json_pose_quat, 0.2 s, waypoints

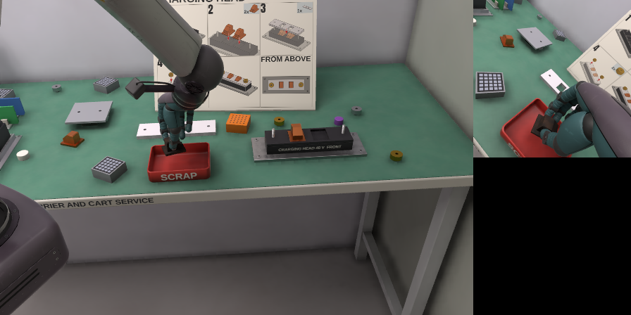R 463 -38 76, -8 10 -99, 61 79 4, 17, tips 15 30 124, 21 63 125, 4 63 125, -13 57 122, -27 59 109. Base. Camera -109 -539 572, 69 42 -59, 49 -87 -4
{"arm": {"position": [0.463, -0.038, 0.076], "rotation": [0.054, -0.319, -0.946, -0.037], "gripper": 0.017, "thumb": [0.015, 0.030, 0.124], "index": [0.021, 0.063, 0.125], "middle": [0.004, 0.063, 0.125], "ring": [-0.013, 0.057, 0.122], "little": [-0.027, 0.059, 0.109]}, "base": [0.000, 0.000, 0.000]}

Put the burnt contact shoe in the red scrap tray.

{"arm": {"position": [0.463, -0.038, 0.035], "rotation": [0.054, -0.325, -0.943, -0.038], "gripper": 0.002, "thumb": [0.016, 0.043, 0.120], "index": [0.020, 0.056, 0.123], "middle": [0.004, 0.056, 0.123], "little": [-0.027, 0.060, 0.109]}}
